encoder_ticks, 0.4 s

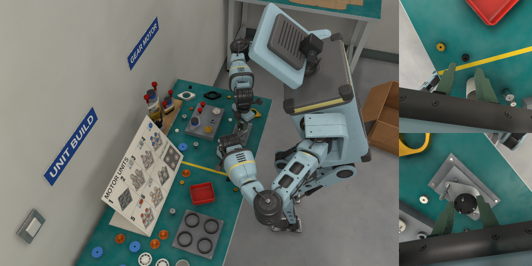R joints 104 17 -91 119 78 -92 59, 347 -16 65, 0 0 -100, -68 73 0, 40. L joints 106 62 -88 129 82 -88 -65, 391 263 83, 0 0 -100, 75 -67 0, 34. Torso joints 408. Base. Camera 364 1060 1395, 11 -60 -79, -99 -13 -4
3235,2245,1013,3406,2932,1005,2716,40,3255,2756,1050,3514,2978,1049,1308,34,408,0,0,2048

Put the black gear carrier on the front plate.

3231,2246,986,3399,2913,1029,2715,36,3258,2756,1052,3515,2980,1047,1309,34,407,0,0,2048
